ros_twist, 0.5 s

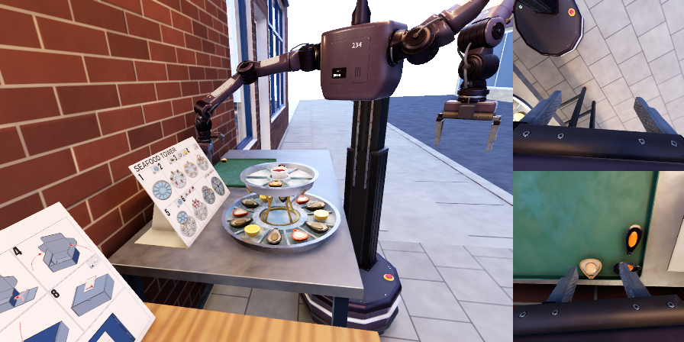R 452 -570 83, 0 0 -100, 75 66 0, 62. L 213 411 278, 0 0 -100, 0 100 0, 110. Base. Camera 1156 541 482, -65 -69 -33, -72 69 -5

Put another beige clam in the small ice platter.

right_twist: {linear: {x: -0.005, y: -0.041, z: -0.015}, angular: {x: -0.01, y: 0.00, z: -0.14}}
right_gripper: {position: 0.062}
left_twist: {linear: {x: 0.001, y: 0.000, z: 0.000}, angular: {x: 0.00, y: 0.00, z: 0.00}}
left_gripper: {position: 0.110}
cmd_vel: {linear: {x: 0.000, y: 0.000}, angular: {z: 0.000}}
